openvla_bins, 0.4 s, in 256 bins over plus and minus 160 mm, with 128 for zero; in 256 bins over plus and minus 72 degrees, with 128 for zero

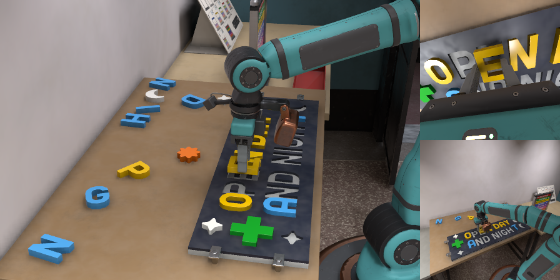R 78 49 1322, 0 88 47, 19 -46 87, 43. Base. Camera 718, 0 -88 -47

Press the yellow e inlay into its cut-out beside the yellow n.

128 129 129 128 128 128 77 128 128 128
